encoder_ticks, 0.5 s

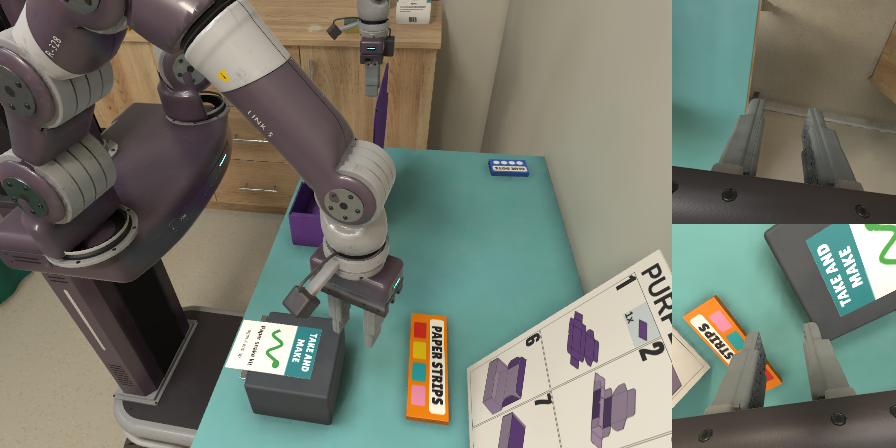R joints 9 26 12 99 0 42 -80, 459 -255 122, -1 0 -100, -95 32 1, 34. L joints 35 27 8 102 0 43 -33, 394 414 133, 0 0 -100, -3 100 0, 34. Torso joints 605. Base. Camera 518 -597 599, -17 73 -66, 98 19 -4
2153,2342,2190,3180,2045,2531,1135,34,2441,2352,2144,3203,2051,2541,1671,34,605,0,0,2048

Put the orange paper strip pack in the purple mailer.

2154,2344,2190,3178,2046,2531,1133,34,2439,2352,2145,3204,2050,2541,1674,34,605,13,-17,2050
